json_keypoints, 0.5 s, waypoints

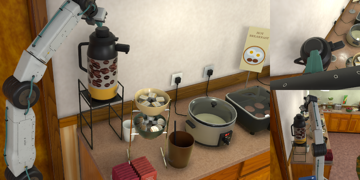R 662 -281 704, 70 -13 -71, -19 -98 0, 0. Camera -693 -613 1224, 84 9 -53, 14 -99 5
{"arm": {"points": [578.2, -265.3, 788.6, 663.6, -271.5, 703.9, 659.9, -291.2, 704.0]}}

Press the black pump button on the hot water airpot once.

{"arm": {"points": [592.3, -265.4, 788.6, 677.8, -271.5, 703.9, 674.1, -291.1, 704.0]}}
